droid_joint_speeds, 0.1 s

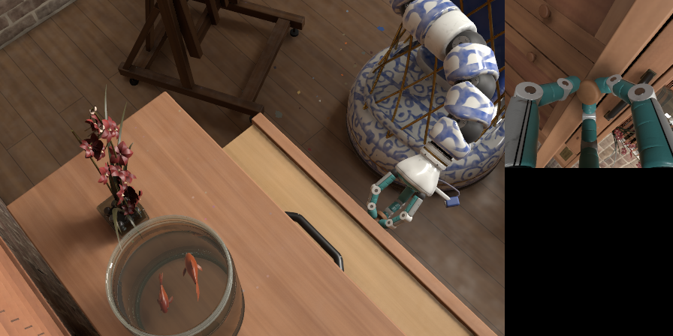R joints -93 6 27 18 -8 -28 78, 703 310 834, 87 0 -50, 50 0 87, 15, tips 0 -19 145, 13 7 144, -11 7 145. Torso joints 591. Camera 1140 540 1983, -25 -38 -89, -75 65 -7

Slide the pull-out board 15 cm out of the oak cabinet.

[-0.06, -0.03, 0.05, 0.02, 0.11, -0.03, 0.05, 0.83, 0.000, 0.000, 0.000, 0.000, 0.000, 0.000, 0.000, 0.000, 0.000, -0.003]
